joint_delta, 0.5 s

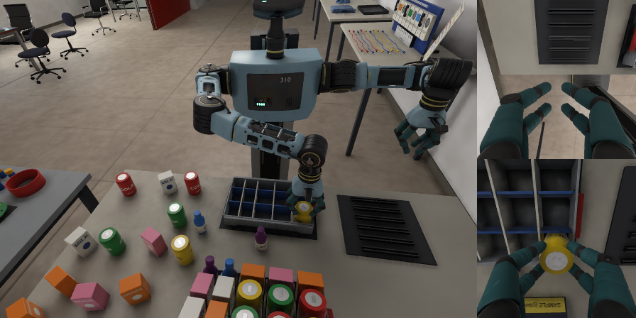R joints 94 -3 -100 70 96 -81 -12, 464 90 92, 2 1 -100, 9 100 1, 27, tips 19 -21 130, 19 22 130, -19 24 131, -19 -24 130. L joints 127 96 -103 123 -80 112 -67, 332 403 230, 0 0 -100, -10 -100 0, 14, tips 18 15 131, 19 -15 131, -19 -16 131, -19 15 131. Torso joints 671. Base. Camera 937 -33 703, -75 -11 -66, -9 99 -6

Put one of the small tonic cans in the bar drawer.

R499502500502499501500517t500490500i500509500m500508500r500491500 L500500500500500500500501i500500500m500500500r500500500 B500500500
